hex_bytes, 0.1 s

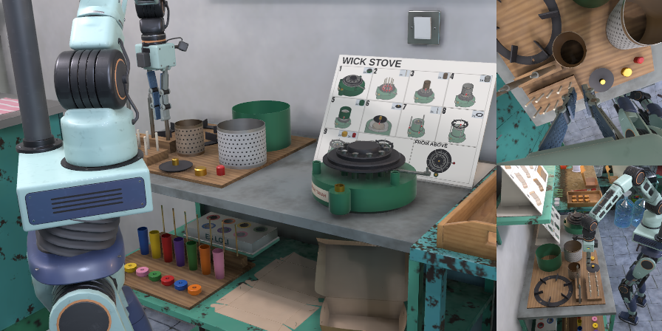R -253 403 1710, 1 100 -1, 72 -2 -69, 17. Base. Camera 1408, -2 31 95, 100 5 0

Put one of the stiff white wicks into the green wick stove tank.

7FA79B82C8088027F2E07800800800
